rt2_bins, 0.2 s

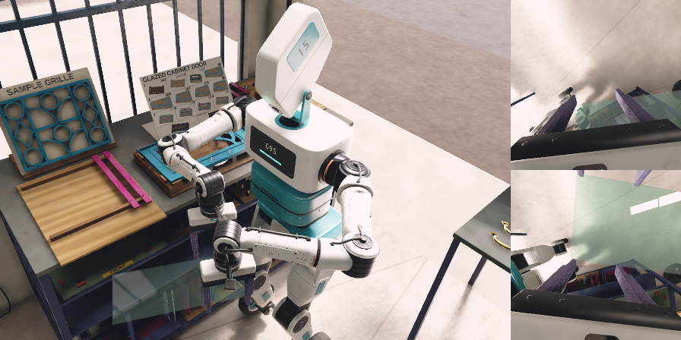R 417 66 128, 0 3 -100, 90 -43 -2, 95. L 497 236 134, -2 -2 -100, 90 -43 -1, 95. Base. Camera 926 785 1123, -53 -58 -61, -76 65 4

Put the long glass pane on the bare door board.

0 128 128 128 128 128 128 65 128 128 128 128 128 128 66 131 128 128
